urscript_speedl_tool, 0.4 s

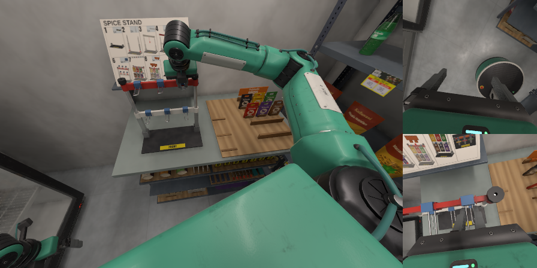R -79 292 536, -7 87 49, 99 -1 15, 19. L -519 665 -7, 0 100 0, 90 0 43, 110. Base. Head -26 49. Camera 1487, 0 75 66, 100 0 0

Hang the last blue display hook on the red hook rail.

speedl(in_tool([-0.004, 0.000, 0.007, 0.00, 0.01, 0.00]), a=5) # right
rq_move(255) # right
speedl(in_tool([0.000, 0.000, 0.000, 0.00, 0.00, 0.00]), a=5) # left
rq_move(0) # left
set_base([0.000, 0.000, 0.000])
set_head([0.00, 0.00])
